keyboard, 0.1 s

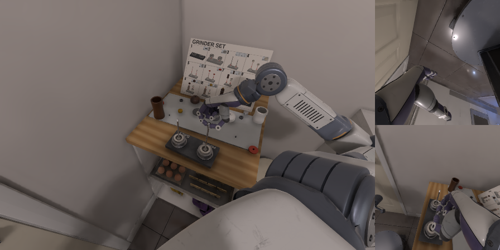R 67 375 339, -26 90 -34, -79 0 62, 1, tips 18 34 106, 19 57 108, 6 43 68, -9 41 60, -21 40 55. L -213 829 -155, 57 21 -80, 48 -87 12, 96, tips 15 12 123, 21 -106 124, 4 -106 125, -13 -107 122, -28 -104 102. Base. Head -37 47. Camera 1412, 0 73 68, 100 0 0

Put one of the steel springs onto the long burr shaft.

R> f18 x1
